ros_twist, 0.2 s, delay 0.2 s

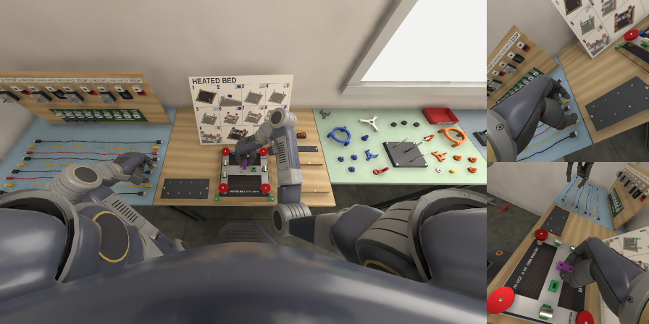R 391 -5 92, -24 2 -97, 10 100 0, 4, tips 16 33 125, 15 60 126, 7 44 67, -10 42 60, -21 40 54. L 324 341 151, 0 0 -100, -100 1 0, 21, tips 15 -22 124, 16 -72 126, 6 -43 74, -10 -40 66, -21 -39 59. Base. Head 0 63. Camera 96 1 685, 45 0 -89, 0 -100 0

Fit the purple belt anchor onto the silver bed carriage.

right_twist: {linear: {x: -0.007, y: 0.010, z: -0.040}, angular: {x: 0.00, y: 0.00, z: 0.00}}
right_gripper: {position: 0.000}
right_thumb: {thumb_x: 0.000, thumb_y: 0.000, thumb_z: 0.000}
right_index: {index_x: 0.000, index_y: 0.000, index_z: 0.000}
right_middle: {middle_x: 0.000, middle_y: 0.000, middle_z: 0.000}
right_ring: {ring_x: 0.000, ring_y: 0.000, ring_z: 0.000}
right_little: {little_x: 0.000, little_y: 0.000, little_z: 0.000}
left_twist: {linear: {x: 0.000, y: 0.000, z: 0.000}, angular: {x: 0.00, y: 0.00, z: 0.00}}
left_gripper: {position: 0.021}
left_thumb: {thumb_x: 0.000, thumb_y: 0.000, thumb_z: 0.000}
left_index: {index_x: 0.000, index_y: 0.000, index_z: 0.000}
left_middle: {middle_x: 0.000, middle_y: 0.000, middle_z: 0.000}
left_ring: {ring_x: 0.000, ring_y: 0.000, ring_z: 0.000}
left_little: {little_x: 0.000, little_y: 0.000, little_z: 0.000}
cmd_vel: {linear: {x: 0.000, y: 0.000}, angular: {z: 0.00}}
head: {pan: 0.00, tilt: 0.00}
